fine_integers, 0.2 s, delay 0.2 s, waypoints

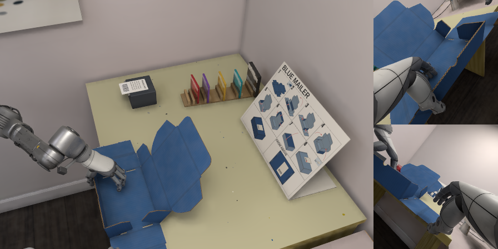R 488 -238 45, 65 24 -72, 68 25 69, 61, tips 12 12 134, 25 89 135, 6 89 136, -11 90 131. L 514 64 21, -6 3 -100, -93 37 6, 80, tips 11 -3 134, 25 -99 135, 7 -100 135, -11 -100 132. Base. Camera 534 -736 1074, 23 67 -71, 95 -32 1
48826,-23837,4481,14672,21146,8467,6111,1229,1203,13364,2485,8928,13542,645,8941,13571,-1114,8982,13135,51388,6427,2138,17466,-25728,-888,7961,1087,-343,13387,2512,-9893,13506,652,-9955,13497,-1118,-9953,13159,0,0,0

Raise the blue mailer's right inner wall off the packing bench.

52383,-24368,1646,14463,20766,8958,6122,1202,1205,13358,2482,8928,13542,642,8945,13570,-1111,8984,13136,51150,6565,1016,17266,-25472,-1361,8153,1106,-414,13341,2517,-9890,13506,672,-10413,13806,-1117,-9984,13155,39,-2,-2
